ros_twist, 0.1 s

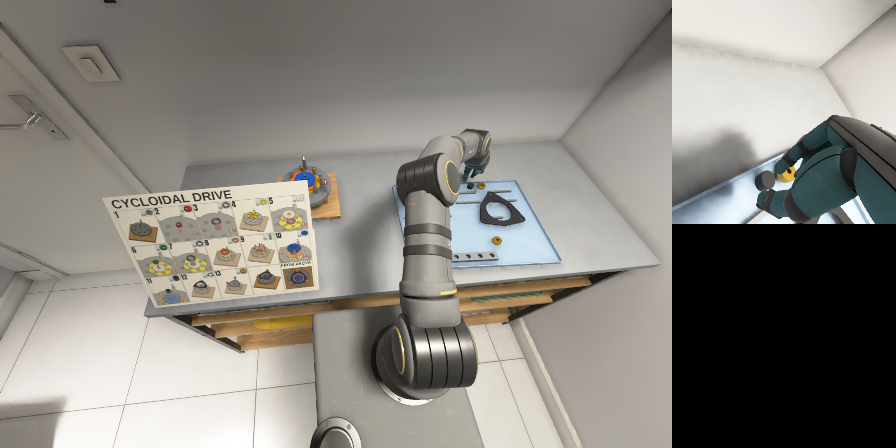R 563 -340 56, 0 0 -100, 40 -92 -1, 11, tips 12 22 105, 13 56 105, 5 37 62. Base. Head -6 57. Camera 10 151 691, 55 -6 -83, -10 -99 0

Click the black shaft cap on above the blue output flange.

twist: {linear: {x: -0.004, y: -0.042, z: -0.011}, angular: {x: -0.02, y: 0.01, z: -0.16}}
gripper: {position: 0.012}
thumb: {thumb_x: 0.000, thumb_y: 0.000, thumb_z: 0.000}
index: {index_x: 0.000, index_y: 0.000, index_z: 0.000}
middle: {middle_x: 0.000, middle_y: 0.000, middle_z: 0.000}
cmd_vel: {linear: {x: 0.000, y: 0.000}, angular: {z: 0.00}}
head: {pan: 0.00, tilt: 0.00}
